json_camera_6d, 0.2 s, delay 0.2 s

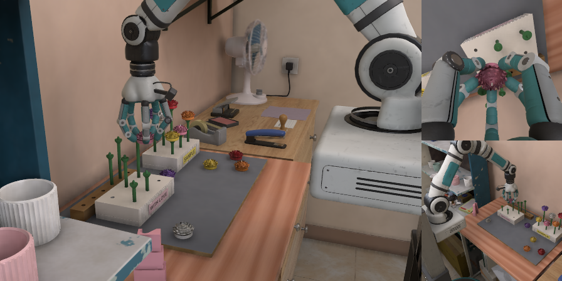R -163 -15 1046, -1 95 32, -99 -4 9, 44, tips 0 -29 147, 28 -9 146, 18 24 146, -18 25 146, -28 -9 146. Base. Camera 521, 1 -95 -32
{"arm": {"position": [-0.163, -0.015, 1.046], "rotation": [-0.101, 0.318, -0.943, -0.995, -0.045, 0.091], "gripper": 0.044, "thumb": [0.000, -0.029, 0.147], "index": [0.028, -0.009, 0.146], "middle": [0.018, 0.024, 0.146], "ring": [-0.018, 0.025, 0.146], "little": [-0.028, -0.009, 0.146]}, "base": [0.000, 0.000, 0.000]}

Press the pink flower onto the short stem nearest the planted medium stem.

{"arm": {"position": [-0.161, 0.045, 1.041], "rotation": [-0.228, 0.308, -0.924, -0.974, -0.080, 0.214], "gripper": 0.029, "thumb": [0.000, -0.019, 0.142], "index": [0.014, -0.006, 0.140], "middle": [0.009, 0.012, 0.140], "ring": [-0.008, 0.013, 0.141], "little": [-0.016, -0.005, 0.141]}, "base": [0.000, 0.000, 0.000]}
